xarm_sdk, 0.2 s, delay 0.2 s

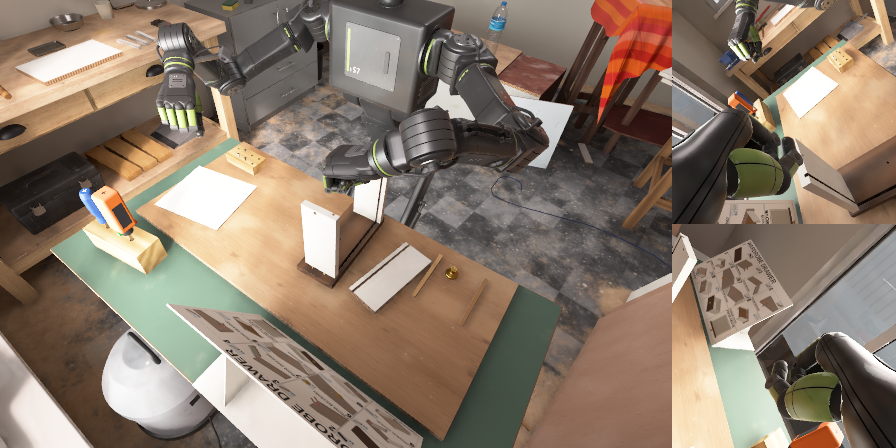R 574 -160 1107, 28 20 -94, 61 71 34, 0, tips 35 65 102, 21 42 64, 5 40 64, -10 38 59, -22 38 54. L 530 227 1130, 2 -14 -99, -6 99 -14, 0, tips 35 -65 102, 21 -42 64, 5 -40 64, -10 -38 58, -22 -37 54. Base. Camera 940 504 1594, -54 -39 -74, -60 80 1
right.set_servo_cartesian([573.9, -160.0, 1106.9, 160.0, 4.4, 137.6])
right.set_gripper_position(0)
right.move_thumb(34.7, 65.0, 101.8)
right.move_index(20.7, 41.7, 63.5)
right.move_middle(5.4, 40.0, 64.0)
right.move_ring(-9.9, 37.7, 58.8)
right.move_little(-22.0, 37.7, 54.2)
left.set_servo_cartesian([530.2, 226.9, 1130.4, -171.8, 0.7, -176.2])
left.set_gripper_position(0)
left.move_thumb(34.7, -65.0, 102.2)
left.move_index(20.6, -41.9, 63.7)
left.move_middle(5.3, -40.1, 63.9)
left.move_ring(-10.2, -37.5, 58.4)
left.move_little(-22.3, -37.4, 54.4)
base.move(0.0, 0.0, 0.0)

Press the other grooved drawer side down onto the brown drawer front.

right.set_servo_cartesian([575.7, -65.2, 1107.6, 164.3, 3.9, 153.1])
right.move_thumb(34.5, 65.6, 101.7)
right.move_index(20.7, 41.7, 64.1)
right.move_middle(5.5, 39.9, 63.8)
right.move_ring(-9.8, 37.8, 58.9)
right.move_little(-21.7, 37.4, 54.9)
left.set_servo_cartesian([529.8, 226.8, 1107.8, -171.9, 0.7, -176.2])
left.move_thumb(35.1, -65.4, 102.7)
left.move_index(20.6, -41.8, 64.1)
left.move_middle(5.2, -40.7, 63.4)
left.move_ring(-10.3, -37.8, 58.1)
left.move_little(-21.9, -37.1, 54.8)
